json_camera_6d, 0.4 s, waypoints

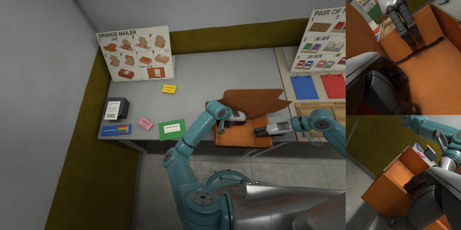R 442 96 754, -2 36 93, -100 -7 0, 43, tips 16 19 124, 21 76 125, 4 77 125. L 324 51 812, 19 45 87, -96 25 8, 50, tips 14 -16 124, 21 -79 125, 4 -81 125. Base. Camera 1648, -15 -38 -91
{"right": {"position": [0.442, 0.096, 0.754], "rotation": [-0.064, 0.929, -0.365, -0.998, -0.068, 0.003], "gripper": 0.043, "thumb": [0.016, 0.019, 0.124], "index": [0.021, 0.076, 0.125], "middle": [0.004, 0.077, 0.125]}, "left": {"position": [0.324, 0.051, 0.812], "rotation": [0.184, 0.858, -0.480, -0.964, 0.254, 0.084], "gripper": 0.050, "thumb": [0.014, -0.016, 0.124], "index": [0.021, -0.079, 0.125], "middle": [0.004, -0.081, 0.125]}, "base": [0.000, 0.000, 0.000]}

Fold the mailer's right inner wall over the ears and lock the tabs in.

{"right": {"position": [0.448, 0.098, 0.760], "rotation": [-0.065, 0.926, -0.371, -0.985, 0.001, 0.174], "gripper": 0.031, "thumb": [0.016, 0.025, 0.123], "index": [0.021, 0.069, 0.124], "middle": [0.004, 0.072, 0.125]}, "left": {"position": [0.322, 0.059, 0.824], "rotation": [0.182, 0.848, -0.499, -0.968, 0.242, 0.059], "gripper": 0.048, "thumb": [0.015, -0.016, 0.125], "index": [0.021, -0.079, 0.125], "middle": [0.004, -0.080, 0.127]}, "base": [0.000, 0.001, 0.000]}
